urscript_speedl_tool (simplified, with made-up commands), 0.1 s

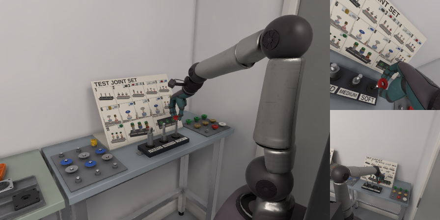R 61 322 878, 0 100 0, -49 0 87, 27, tips 15 26 124, 23 68 126, 6 67 125, -10 43 56, -22 41 51. Base. Camera 428, 1 32 95, 100 -3 0

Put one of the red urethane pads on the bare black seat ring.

speedl(in_tool([-0.001, -0.002, 0.022, 0.00, 0.00, 0.00]), a=5)
rq_move(223)
set_thumb([0.000, 0.000, 0.000])
set_index([0.000, 0.000, 0.000])
set_middle([0.000, 0.000, 0.000])
set_ring([0.000, 0.000, 0.000])
set_little([0.000, 0.000, 0.000])
set_base([0.000, 0.000, 0.00])
